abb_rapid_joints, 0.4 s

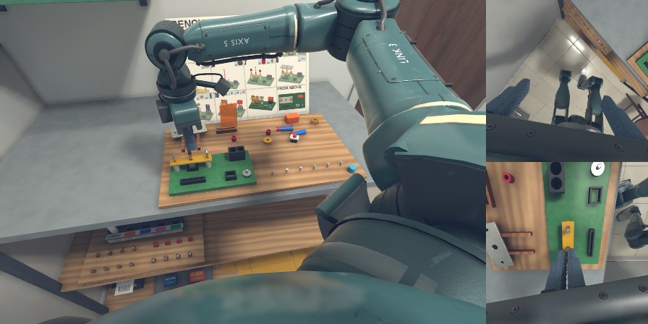R joints 105 46 -105 103 -81 84 -18, 462 -208 107, 0 0 -100, -95 30 0, 5. L joints 147 40 -114 101 133 -98 55, 376 179 340, 0 0 -100, 0 -100 0, 110. Torso joints 333. Base. Head -40 46. Camera 91 -52 442, 53 -45 -72, -65 -76 0
T_ROB_R: MoveAbsJ [105.0,46.4,-104.5,102.6,-80.9,84.2,-17.9], vmax, fine, tool0;
T_ROB_R: g_MoveTo 4.7;
T_ROB_L: MoveAbsJ [146.6,39.7,-113.8,100.8,133.5,-98.0,55.0], vmax, fine, tool0;
T_ROB_L: g_MoveTo 110.0;
Set_torso [332.5];
Set_base [0.0,0.0,0.0];
Set_head [-40.2,45.8];

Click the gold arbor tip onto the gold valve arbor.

T_ROB_R: MoveAbsJ [104.0,46.3,-104.9,102.6,-81.6,83.3,-17.9], vmax, fine, tool0;
T_ROB_R: g_MoveTo 0.0;
T_ROB_L: MoveAbsJ [146.5,39.6,-113.8,100.7,133.5,-98.0,54.9], vmax, fine, tool0;
